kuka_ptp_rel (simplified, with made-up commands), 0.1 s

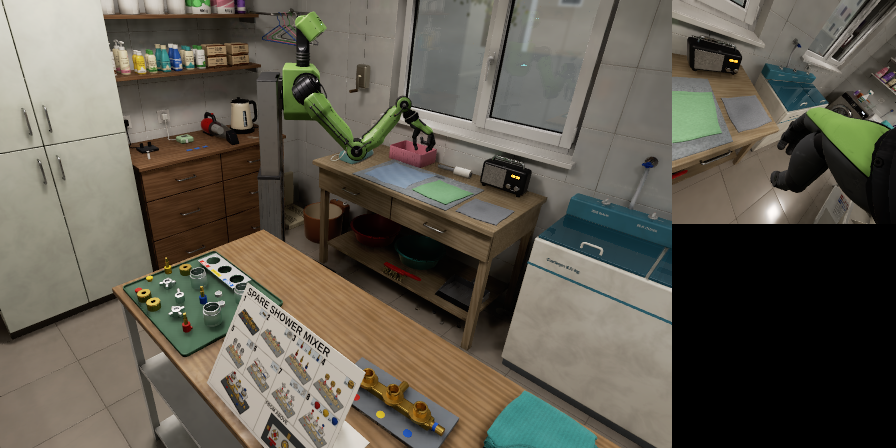R joints 38 8 105 -107 10, 600 -221 1153, 0 0 -100, 97 -23 0, 34, tips 15 23 124, 24 71 125, 6 72 125, -10 40 66. Torso joints 843. Base. Camera 109 -2136 1775, 5 88 -47, 100 -4 3

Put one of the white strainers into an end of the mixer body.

PTP_REL {A1 0.00, A2 0.10, A3 0.00, A4 -0.01, A5 -0.01}
GRIP(34.1)
SET_base({forward 13.6, left -0.3, turn_left -2.79})
